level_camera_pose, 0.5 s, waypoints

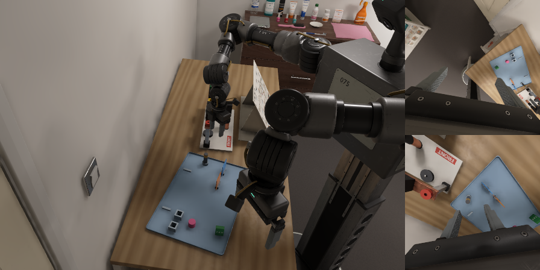R 107 944 1115, 0 100 0, 62 0 -78, 52. L 144 614 419, 0 100 0, -46 0 89, 110. Base. Camera 1952, 3 66 75, 100 -5 0
R527736529500600500562500422052 L536653355500600500454500589110 B500500500

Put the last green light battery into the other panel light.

R529749479500600500583500444052
